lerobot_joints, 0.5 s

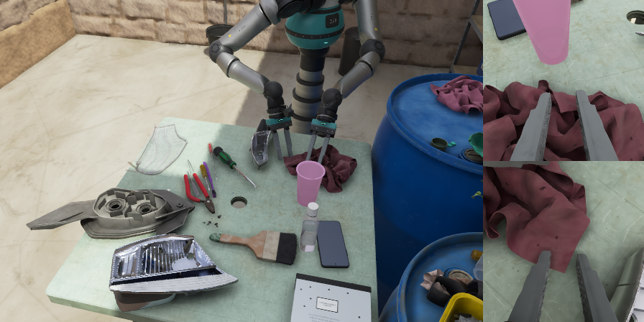R joints -37 44 9 122 -155 54 32, 292 -347 15, 51 -8 -86, -17 -99 -1, 29. L joints 52 -16 -95 57 -161 32 47, 409 -322 58, 45 -64 -62, -82 -57 0, 28. Torso joints 227. Camera 1132 -1059 886, -65 41 -64, 53 85 0
{"right_j1.pos": -37.3, "right_j2.pos": 44.4, "right_j3.pos": 8.7, "right_j4.pos": 121.9, "right_j5.pos": -155.2, "right_j6.pos": 54.5, "right_j7.pos": 32.3, "right_grip.pos": 36, "left_j1.pos": 52.0, "left_j2.pos": -16.0, "left_j3.pos": -94.9, "left_j4.pos": 56.6, "left_j5.pos": -160.7, "left_j6.pos": 32.1, "left_j7.pos": 47.0, "left_grip.pos": 35, "t1.pos": 226.9}

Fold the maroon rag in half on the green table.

{"right_j1.pos": -36.8, "right_j2.pos": 44.3, "right_j3.pos": 8.0, "right_j4.pos": 121.4, "right_j5.pos": -155.5, "right_j6.pos": 55.0, "right_j7.pos": 32.2, "right_grip.pos": 0, "left_j1.pos": 53.0, "left_j2.pos": -16.2, "left_j3.pos": -96.5, "left_j4.pos": 56.1, "left_j5.pos": -160.2, "left_j6.pos": 31.1, "left_j7.pos": 48.9, "left_grip.pos": 0, "t1.pos": 226.1}
